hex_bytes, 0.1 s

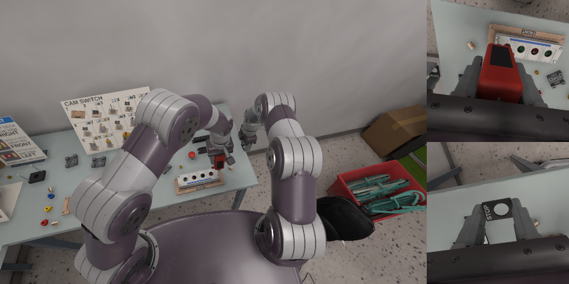R 166 802 531, 0 100 1, 23 1 -97, 41. L 22 669 374, 0 100 0, -98 0 -21, 46. Base. Camera 890, 0 82 57, 100 0 0

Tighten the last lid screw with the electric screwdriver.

800800800800800800AA98018007F58017FA7709D7800800800
